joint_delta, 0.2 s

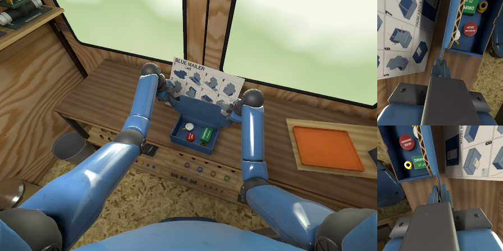R joints 2 18 101 10 -101 -69, 593 -196 192, 31 15 -94, 90 -35 24, 9. L joints -6 44 57 18 -92 -105, 702 82 191, 13 -33 -94, -90 35 -25, 4. Torso joints 706. Base. Head 0 56. Camera 101 0 860, 56 0 -83, 0 -100 0

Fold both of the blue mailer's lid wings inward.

R497488513499505526492 L501488521499495527496 B500500500
